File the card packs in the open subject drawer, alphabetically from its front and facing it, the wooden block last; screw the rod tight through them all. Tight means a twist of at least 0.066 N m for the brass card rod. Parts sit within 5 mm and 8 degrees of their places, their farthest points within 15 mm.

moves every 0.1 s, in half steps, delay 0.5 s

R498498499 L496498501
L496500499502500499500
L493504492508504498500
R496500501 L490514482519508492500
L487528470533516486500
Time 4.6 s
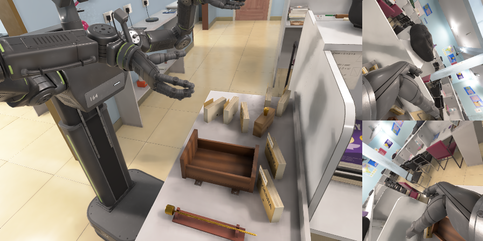C536 R502552366597515520512541410080t513490603i518589604m503590605r489590602l476588586e399533334 L542529460524488404407470480081t513510603i518411604m503411605r489410602l476412586e493584543

L482544461549522481500
L477558457560530476500
L474572460567536474500e487456519
L474586468573542470500e482452522
L475596485576546467500e471446529
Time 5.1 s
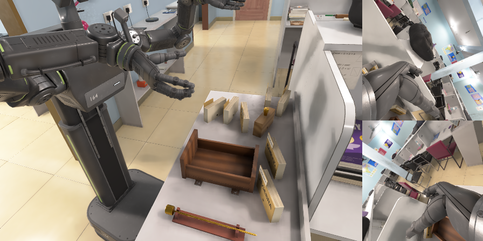C536 R502552366597515520512541410080t513490603i518589604m503590605r489590602l476588586e399533334 L541530459522492403406473481081t513510603i518411604m503411605r489410602l476412586e493583544

L476600503573550466500e463444530
L477602521569554465500e456442534
L483600541563554467500e451444533
L488594558553550468500e448458530
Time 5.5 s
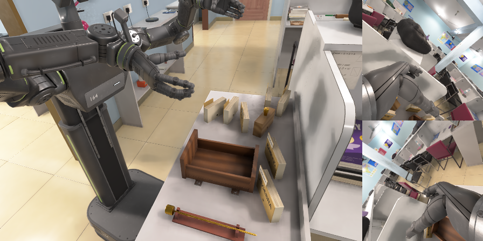C536 R502552366597515520512541410080t513490603i518589604m503590605r489590602l476588586e399533334 L538540452508522403401491490081t513510603i518411604m503411605r489410602l476412586e491578546

L492586571543546469500e441466532
L495580581535540469500e438470529
L498570586529534471500e437474527
L498560586521528471500e440480522
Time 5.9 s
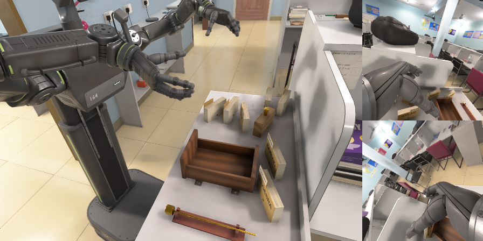C536 R502552366597515520512541410080t513490603i518589604m503590605r489590602l476588586e399533334 L534557450492557418401507514081t513510603i518411604m503410605r489410602l476412586e485568552

L500552584515522473500
R498498499 L500544577511514474500
L501536566508510477500
L499526552507506481500
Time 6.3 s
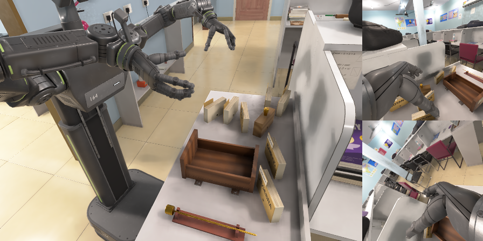C536 R502552366597515520512541410080t513490603i518589604m503590605r489590602l476588586e399533334 L532574461486581443413517546081t513510603i518411604m503410605r489410602l476412586e475560557

L499518538505504488500e476494505
L499510523504502493500
hold
hold
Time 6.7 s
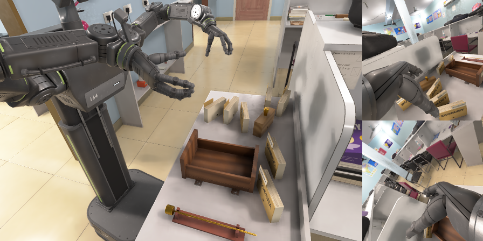C536 R502552366597515520512541410080t513490603i518589604m503590605r489590602l476588586e399533334 L533584476492588454425525561081t513510603i518411604m503410605r489410602l476412586e464557562

hold
hold
hold
L496498499
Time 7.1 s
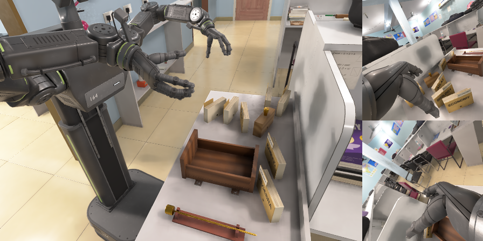C536 R502552366597515520512541410080t513490603i518589604m503590605r489590602l476588586e399533334 L534589485500590457430531565081t513510603i518411604m503410605r489410602l476412586e458557563

L494498500
hold
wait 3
R496500499
R496506501505498503500
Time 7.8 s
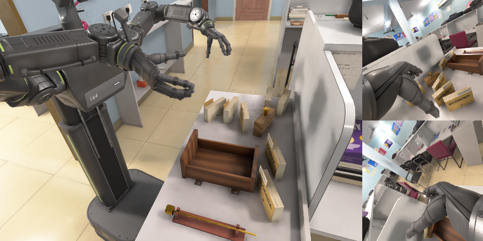C536 R502552366597515520512541410080t513490603i518589604m503590605r489590602l476588586e399533334 L534590486500591457430531565081t513510603i518411604m503410605r489410602l476412586e458556563

R493516504511496507500
R492528509518494511500
R487538512525490515500
R485546519533488521500e493530483
R479550527543484525500e490536480
R475552535552480526500e487542479
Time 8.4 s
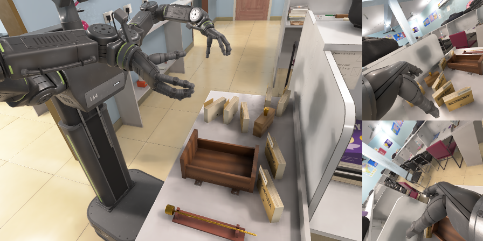C536 R502552366597515520512542410080t513490603i518589604m503590605r489590602l476588586e399533334 L533590486500590457430531565081t513510603i518411604m503410605r489410602l476412586e457556563

R469548543560478526500e481546477
R463540551569476523500
R458526556577476521500
R456508555587476518500
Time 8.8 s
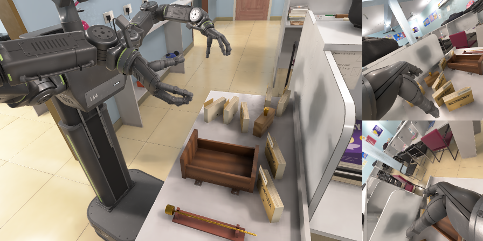C536 R501559368594520527512555417080t513490603i518589604m503590605r489590602l476588586e398536332 L533590486500590457431531565081t513510603i518411604m503410605r489410602l476412586e457556563

R455486551593478512500
R456460540600482508500
R460438520607490502500
R465420496610500497500
